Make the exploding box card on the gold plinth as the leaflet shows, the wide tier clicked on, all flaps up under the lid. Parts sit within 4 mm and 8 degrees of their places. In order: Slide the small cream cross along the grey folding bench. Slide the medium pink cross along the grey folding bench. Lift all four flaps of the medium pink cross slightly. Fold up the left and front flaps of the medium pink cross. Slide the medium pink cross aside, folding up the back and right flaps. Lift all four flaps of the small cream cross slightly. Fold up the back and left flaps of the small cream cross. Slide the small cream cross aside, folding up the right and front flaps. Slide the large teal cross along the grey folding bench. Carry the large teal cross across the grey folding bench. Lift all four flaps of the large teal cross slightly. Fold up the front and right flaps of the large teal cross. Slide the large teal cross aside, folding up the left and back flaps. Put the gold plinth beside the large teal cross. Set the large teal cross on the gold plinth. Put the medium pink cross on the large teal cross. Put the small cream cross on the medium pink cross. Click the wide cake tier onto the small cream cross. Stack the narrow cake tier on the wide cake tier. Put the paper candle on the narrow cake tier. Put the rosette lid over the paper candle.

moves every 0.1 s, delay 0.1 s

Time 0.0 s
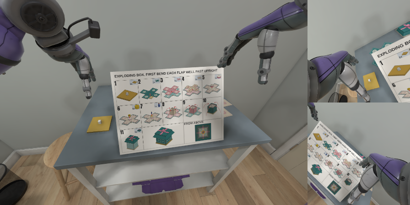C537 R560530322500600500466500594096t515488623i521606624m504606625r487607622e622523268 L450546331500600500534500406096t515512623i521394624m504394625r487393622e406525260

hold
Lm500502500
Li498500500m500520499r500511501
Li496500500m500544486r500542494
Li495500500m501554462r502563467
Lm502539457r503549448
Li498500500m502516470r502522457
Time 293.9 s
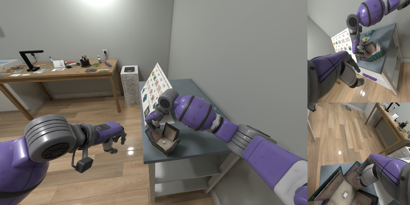C537 R504620344521596484419527552000t515540624i521553625m504552624r487549622e575579300 L470596308505600508448509415011t515472624i515435626m507457574r490460566e402578239

Rt500506498i500496498r500499500
Rt500501500i500499500r500499500
Rt500499500i500501500m500501500r500501500
Rt500499500i500501500m500502500r500502500
Rt500498499i500502499m500503500r500503500
Rt500497500i500503500m500503500r500503500
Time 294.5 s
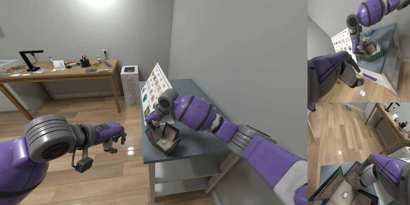C537 R504620344521596484419527552000t515538624i521554626m504553624r487550622e575579300 L470596308505600508448509415011t515472624i515435626m507457574r490460566e402578239

hold
Rt500499500
R500498501m500501500
R498492502
R496482503
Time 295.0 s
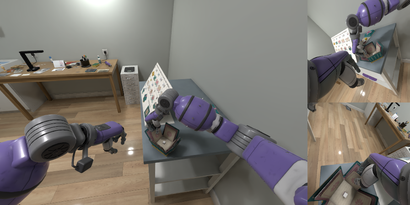C537 R504620344521596484419527552005t515536624i521557625m504556623r487553622e575578300 L470596308505600508448509415011t515472624i515435626m507457574r490460566e402578239

R494472504r500501500
R494471505i500502500m500501501r501506499
R496483503t500499501m500502502r501507499
R498494501
Rr500502500
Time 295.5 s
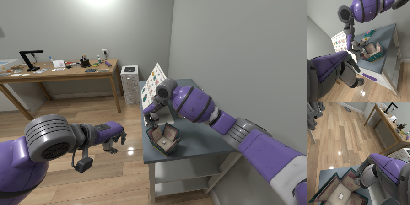C537 R502609346521596484419527552007t515536624i521558625m504557625r487558621e572575303 L470596308505600508448509415011t515472624i515435626m507457574r490460566e402578239

hold
Rt500499500i500501500m500501500
Rt500492501i501511502m500506501r500497499
Rt500476502i502526503m500520503r502485487
Rt500463500i502535500m501532502r503478468
Rt500463497i502533497m502533500r502485455
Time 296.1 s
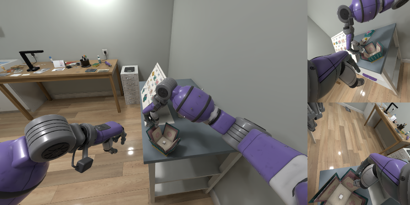C537 R502609346521596484419527552028t515526626i522572628m504566627r488554618e572575304 L470596308505600508448509415011t515472624i515435626m507457574r490460566e402578239

Rt500475496i501521496m502527497r501497464
Rm501516497r500501481
hold
Rr500501496
hold
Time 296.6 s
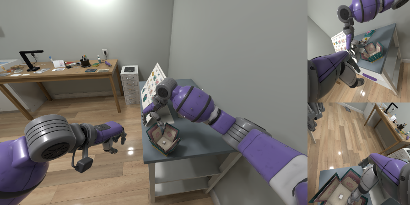C537 R502609346521596484419527552096t515488623i523603625m506605625r490539569e572575304 L470596308505600508448509415011t515472624i515435626m507457574r490460566e402578239

hold
hold
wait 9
R520495498503504501500t500507501i500498500m500497500
R541489496505509503500t500513501i500492500m500491500
R554487499507512504500t500516501i500490500m500487500
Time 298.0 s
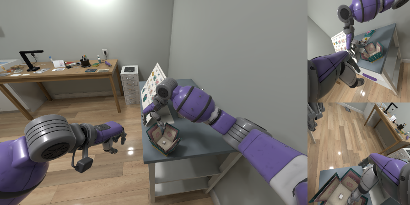C537 R504609346521597485420526554096t515489623i523602625m506605625r490540566e575575303 L470596308505600508448509415011t515472624i515435626m507457574r490460566e402578239

R553490503507513504500t500513500i500492499m500488500
R551495512506514504500t500506500i500492499m500488500
R547499519506515504500t500505500i500496500m500495500
R545504527506516504500i501495500m500495500
R540508533505517504500t500505500i500499500m500499500r500500499
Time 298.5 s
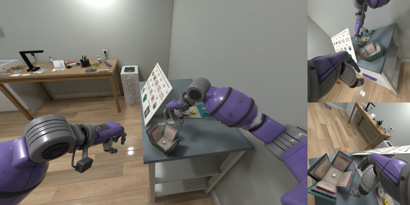C537 R530605350511599493433513574066t515507624i523588625m506587625r490540566e598570291 L470596308505600508448509415011t515472624i515435626m507457574r490460566e402578239

R534512538505517504500t500508500i500497500m500497500r500500498
R528514541504516503500t500501500i500499500m500499500r500499500
R525516544504515502500t500498500i500498500r500500501
R522517544503515502500t500496500r500500501
R520517545502515502500
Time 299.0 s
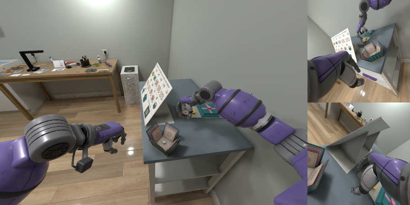C537 R547611370503600498457503590058t515512624i524585625m506585625r490540566e600571289 L470596308505600508448509415011t515472624i515435626m507457574r490460566e402578239

R518517546502516501500
R518516547502516500500
R517515543501515500500
R511509528501510500500
hold
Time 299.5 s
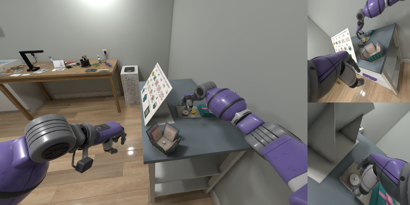C537 R557619392500600500482500598060t515510624i523584625m506585625r490540566e586573298 L470596308505600508448509415011t515472624i515435626m507457574r490460566e402578239

hold
hold
hold
hold
hold
R499500500
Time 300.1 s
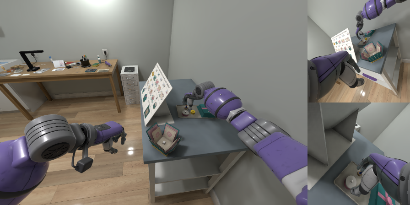C537 R558620395501600501486500599060t515510624i523584625m506585625r490540566e583573300 L470596308505600508448509415011t515472624i515435626m507457574r490460566e402578239

hold
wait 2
R500514500
R500528500
R500533500499500500500
R500524500
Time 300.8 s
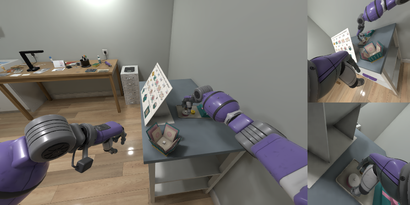C537 R557627395501600500486500599060t515510624i523584625m506585625r490540566e581574300 L470596308505600508448509415011t515472624i515435626m507457574r490460566e402578239

R500514500
hold
R500500500
Rt500503500i500497500m500497500
Rt500505500i500495500m500495500
Rt500505500i500495500
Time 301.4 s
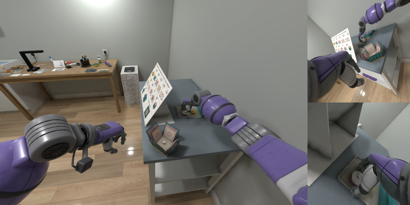C537 R557632395501600500486500599059t515510624i523583625m506584625r490540566e579576300 L470596308505600508448509415011t515472624i515435626m507457574r490460566e402578239

Rt500505500i500495500m500495500
Rt500504500i500495500m500495500
Rt500504500i500495500m500495500
Rt500504500i500495500m500495500
Rt500499500i500495500m500495500
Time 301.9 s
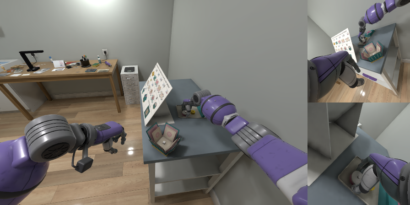C537 R557632395501600500486500599044t515517624i523575625m506576625r490540566e579576300 L470596308505600508448509415011t515472624i515435626m507457574r490460566e402578239

Rt500501500i500499500m501500500
Rt501515498i499494499m500495499r500500498
Rt503530493i499489497m500489496r500500497
Rt504538488i498482495m499483494r500500497
R500499500t503535488r500500497
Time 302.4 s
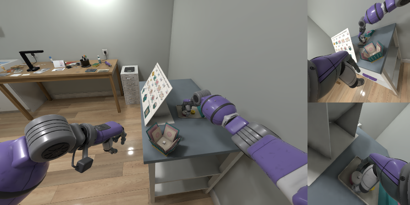C537 R557632395501600500486500599039t515519624i524573626m506574625r490540564e579576300 L470596308505600508448509415011t515472624i515435626m507457574r490460566e402578239

R500493500t503536488i498480495m500481494r500500497
R500485500r500500497e507493501
R501476501r500500497
R500473500
R500479500t504536487m499481493r500501497
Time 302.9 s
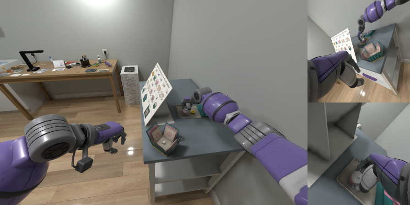C537 R557627395501600500486500599038t515520624i525572625m506573625r490540560e581574300 L470596308505600508448509415011t515472624i515435626m507457574r490460566e402578239

hold
hold
Rr500501499
R500499499500499501500
R497495490500493501500
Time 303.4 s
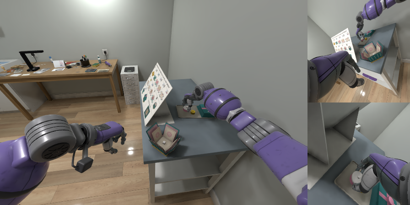C537 R557621395501600500486500599037t515520624i525572625m505573625r490542557e583573300 L470596308505600508448509415011t515472624i515435626m507457574r490460566e402578239

R495491480500486500500
R492489474500481500500
R490488473500480501500
R488487472499480501500
R487487471499480501500
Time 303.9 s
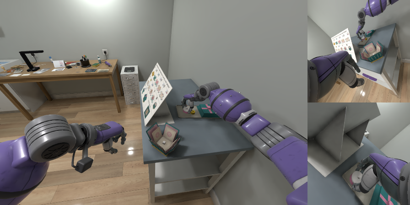C537 R554617386500600501464500593037t515520624i525572625m505573625r490542556e591572295 L470596308505600508448509415011t515472624i515435626m507457574r490460566e402578239

R486487471499480501500
R485487471500479501500
R484487471499480501500
R482488471499480500500
R481488471499480500500
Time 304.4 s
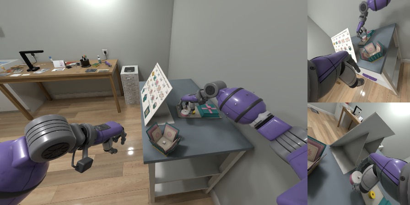C537 R547610372499600500434499575037t515520624i525572625m505573625r490542556e599570290 L470596308505600508448509415011t515472624i515435626m507457574r490460566e402578239

R480489471500480501500
R479490471499480501500
R478492472499480500500
R477493473499480500500
R476494473500480500500t505536488i496480494m501481493r500501499
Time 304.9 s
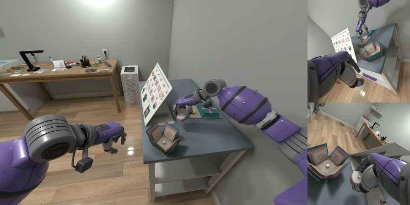C537 R537605357499600500412500548037t515520624i525572625m505573625r490542556e602568288 L470596308505600508448509415011t515472624i515435626m507457574r490460566e402578239

R476496473499480500500
R476498475499480500500
R475501477499480500500
R475503478500481500500
R474506478500481500500
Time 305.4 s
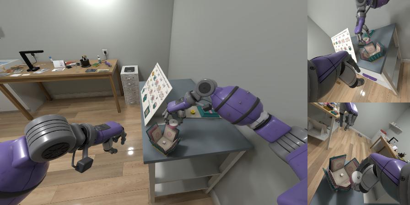C537 R525603344500600499401500514038t517520624i523573625m507573625r490543555e598571291 L470596308505600508448509415011t515472624i515435626m507457574r490460566e402578239

R475507480499482500500
R484505488499488500500
R494502496
R500500500500499500500
Rt502536487
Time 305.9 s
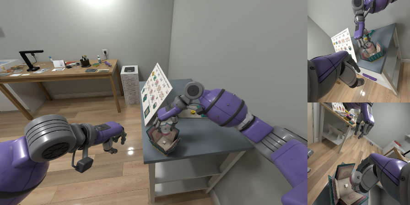C537 R516606336500600499400500491038t517520624i523573625m507573625r490543555e592574293 L470596308505600508448509415011t515472624i515435626m507457574r490460566e402578239

R500502500
R500511500e503500498
R500521499501500500500
R501527500
R501529500
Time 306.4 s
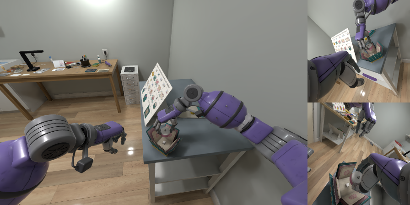C537 R516610336500600499400500490038t516520624i523572625m507573625r490543555e592574293 L470596308505600508448509415011t515472624i515435626m507457574r490460566e402578239

R500528500
R500526499
R500520500t501537487
R500515500
R500507500
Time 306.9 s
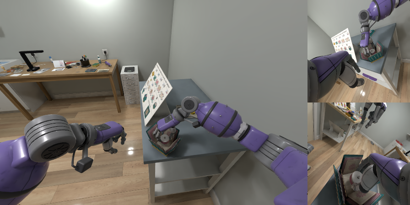C537 R516623336500600499400500490038t516520624i523572625m507573625r490543555e591579290 L470596308505600508448509415011t515472624i515435626m507457574r490460566e402578239

hold
R500500500
Ri499481495
hold
R500501500
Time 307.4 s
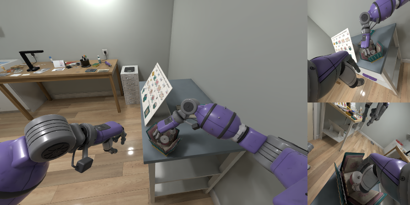C537 R516625336500600500400500490038t514520624i524572625m507573625r490543555e591579290 L470596308505600508448509415011t515472624i515435626m507457574r490460566e402578239

R500503500
R500506500
R500507500t505536488m499481493
R500509500
R500510500
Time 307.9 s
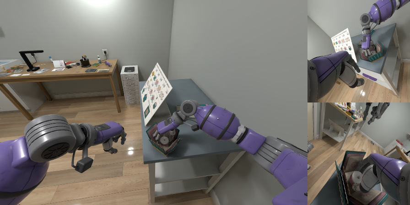C537 R516628336500600500400500490037t514520624i525572625m506573625r490543555e591580289 L470596308505600508448509415011t515472624i515435626m507457574r490460566e402578239

R500510500
R500510500
R500512500
R500513500
R501512499
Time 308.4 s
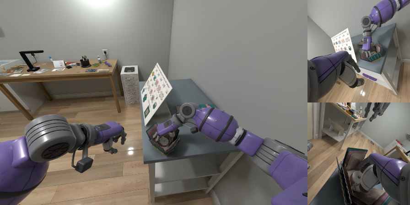C537 R516631337500600500400500490036t515520624i525570625m506572624r490543555e590582289 L470596308505600508448509415011t515472624i515435626m507457574r490460566e402578239

R501509499
R501500499499500499500
R501491500
R501489500
Rt503533489i497484496m500484495
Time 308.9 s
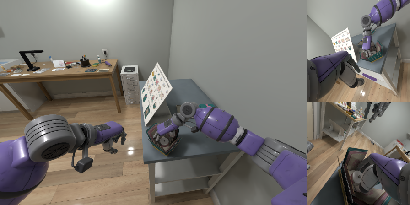C537 R516629336500600499400500490036t515520624i525571625m506572624r490543555e590581289 L470596308505600507448509415011t515472624i515435626m507457574r490460566e402578239

Rt502526493i498488497m500488497
hold
Ri498487497m500487496
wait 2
R500502500
R500505500
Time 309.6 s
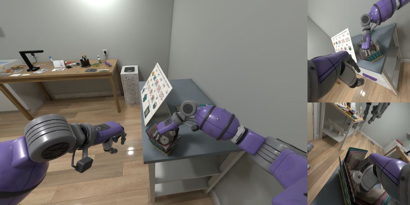C537 R516628336500600499400500490037t515520624i525571625m506573625r490543555e590580289 L470596308505600508448509415011t515472624i515435626m507457574r490460566e402578239

R500507500
R500506500
hold
hold
Rt502524494i498489497m500488496
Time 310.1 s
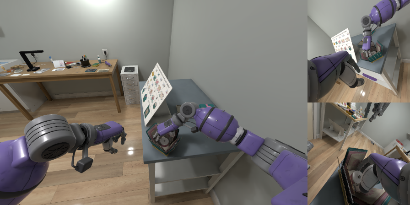C537 R516630336500600499400500490037t515520624i525571625m506572625r490543555e590581289 L470596308505600508448509415011t515472624i515435626m507457574r490460566e402578239

R500501500t501511498i499495499m500495499
Rt500499500i500501500m500500501
Rm500501500
Rt500499500i500502500m500502500
Rt500499500i500502500m500503500
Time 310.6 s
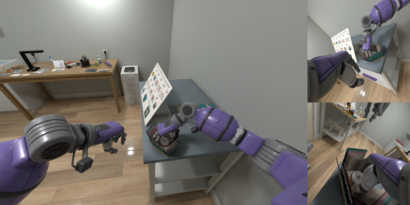C537 R516630336500600499400500490040t515517624i525572625m506573625r490543555e590581289 L470596308505600508448509415011t515472624i515435626m507457574r490460566e402578239

Rt500497500i500504500m500504500
Rt500494500i500507500m500508500r500498504
Rt500496500i499506500r500499505
Rt500498500i499504500r500499505
Ri499503500r500499506
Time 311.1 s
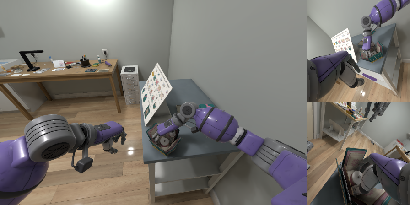C537 R516630336500600499400500490053t515512624i525579625m506581625r490542559e590581289 L470596308505600508448509415011t515472624i515435626m507457574r490460566e402578239

R500495500r500499505
R500487500t500501500r500499504
R500476500m500499500
R500467500i500499500
R500463500
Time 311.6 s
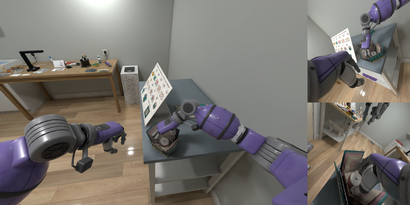C537 R516625336500600500400500490054t515513624i524581625m506582625r490540566e591580290 L470596308505600508448509415011t515472624i515435626m507457574r490460566e402578239

R499461500
R500471500
hold
R500498500
hold
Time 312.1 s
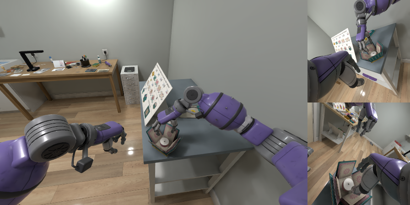C537 R516610336500600500400500490053t515513624i524581625m506581625r490540566e592575292 L470596308505600508448509415011t515472624i515435626m507457574r490460566e402578239

Rt500501500i500499500
R506497506500506500500t500505500i500495500m500496500
R515492513500513500500
R523489519500519500500t500505500i500495500m500496500
R524491521500520500500m500496500
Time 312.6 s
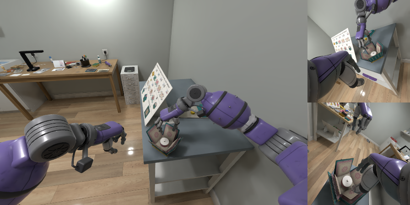C537 R520608339500600499400500502045t515517625i524576625m506578625r490540566e594574292 L470596308505600508448509415011t515472624i515435626m507457574r490460566e402578239

R523494522500520500500t500505499i500498500m500498500
R522496522500520499500t500499500i500500501m501500500
R522498522501520499500t500503500i500498500m500499500
R523500523501520499500t501512498i499493499m500493499r500500498
R523502524501520500500t501500500i500500499m500498500r500500501
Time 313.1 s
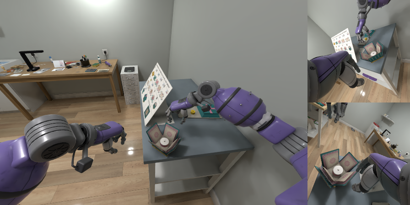C537 R532606351501600499407501537038t515521624i523573626m506575625r490540566e600570289 L470596308505600508448509415011t515472624i515435626m507457574r490460566e402578239

R523503524500520500500t500496500i500502500r500500501
R522505524500520500500
R522506525501520500500
R522508526501520499500e500498501
R522509526501520499500
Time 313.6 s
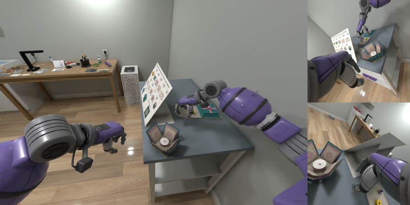C537 R543608363500600499426501567038t515520624i523573625m506573625r490540566e602569288 L470596308505600508448509415011t515472624i515435626m507457574r490460566e402578239

R522509527501520500500
R522510526501520500500
R523510527501520500500
R522510527500519500500
R522511527500520499500
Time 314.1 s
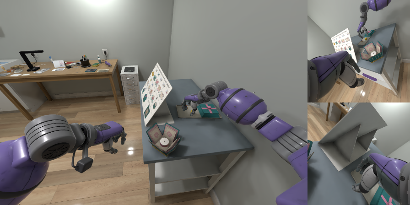C537 R554613377500600499454501589039t515520624i523573625m506574625r490540566e599570290 L470596308505600508448509415011t515472624i515435626m507457574r490460566e402578239

R522511527501520499500
R522510528501520499500
R522510529501520500500
R522509529501520500500
R522509528501520499500
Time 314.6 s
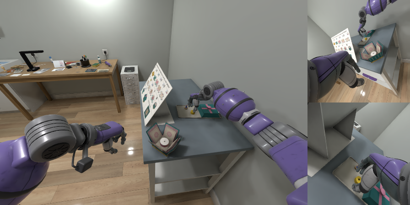C537 R566618392500600499488501599039t515520624i523573625m506574625r490540566e591572295 L470596308505600508448509415011t515472624i515435626m507457574r490460566e402578239

R516505520501515499500
R507502509
hold
hold
R500515500
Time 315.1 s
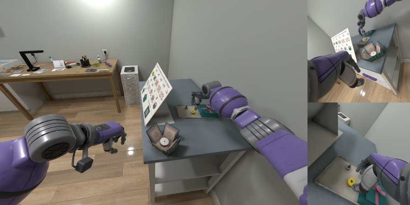C537 R571620398500600500504500600039t515520624i523573625m506574625r490540566e584571300 L470596308505600508448509415011t515472624i515435626m507457574r490460566e402578239

R500530500
R499533500
R500525500
R500513500
hold
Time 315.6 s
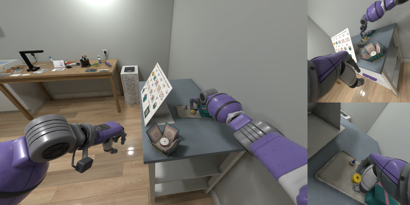C537 R571632398500600500504500600039t515520624i523573625m506574625r490540566e581574300 L470596308505600508448509415011t515472624i515435626m507457574r490460566e402578239

hold
Rt500502500i500498500m500498500
Rt500505500i500496500m500496500
Ri500496500
Rt500504500i500496500m500496500
Rt500503500i500496500m500496500
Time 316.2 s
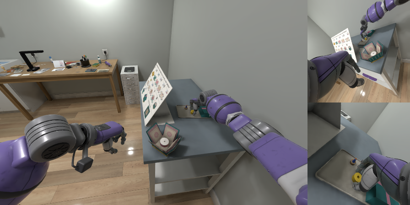C537 R571632398500600500504500600030t515524624i523569625m506570625r490540566e580574300 L470596308505600508448509415011t515472624i515435626m507457574r490460566e402578239

Rt500503500i500496500m500496500
Rt500503500i500496500m500496500
Rt500499500i500495500m500496500
Rt500505499i500498499m500498499
Rt501519495i499493498m500493497r500500497
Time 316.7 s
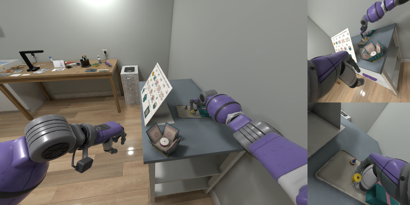C537 R571632398500600500504500600025t515525624i524564626m506565625r490540566e580574300 L470596308505600508448509415011t515472624i515435626m507457574r490460566e402578239

Rt503532488i498488495m499488494
Rt504533486i498484494m499485493r500500497
R499499500t503532487i498483494m499484493r500500497
R499493500r500500497
R500486500m500484493r500500497
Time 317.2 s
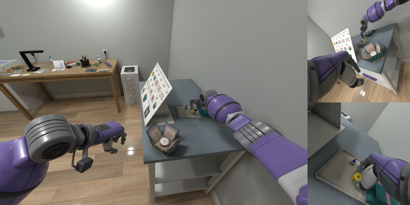C537 R571632398500600500504500600020t516530623i524564625m505564624r490540562e580574300 L470596308505600508448509415011t515472624i515435626m507457574r490460566e402578239

R501476500r500500497
R500472500
R500479500i496482494r500501498
R500493500
hold
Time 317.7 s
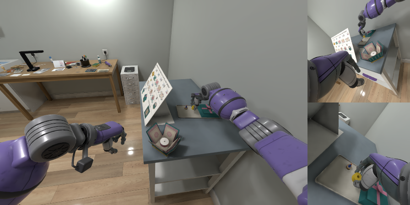C537 R571622398501600500504500600019t515530624i525564625m505564624r490541558e584572300 L470596308505600508448509415011t515472624i515435626m507457574r490460566e402578239

Rr500501499
R499500498500498500500
R492496490500492500500
R485492481500485501500r499501499
R480490475500480501500e525499485
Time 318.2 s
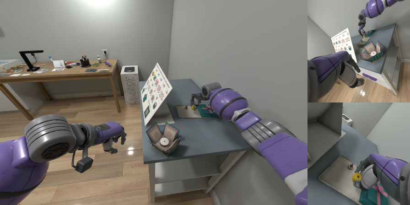C537 R569621396500600500497500600019t515530624i525564625m505564624r490542557e585572299 L470596308505600508448509415011t515472624i515435626m507457574r490460566e402578239

R480490474500480501500
R479489474500479500500
R479489474499479501500
R479489474499479501500
R479488474500480501500
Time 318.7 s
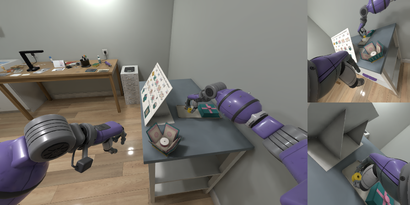C537 R558615382500600501462499592019t515530624i525564625m505564624r489543556e596571292 L470596308505600508448509415011t515472624i515435626m507457574r490460566e402578239

R479488474500480501500
R479489473499479501500
R479490474500480500500
R478490474500480500500
R478490474500480501500
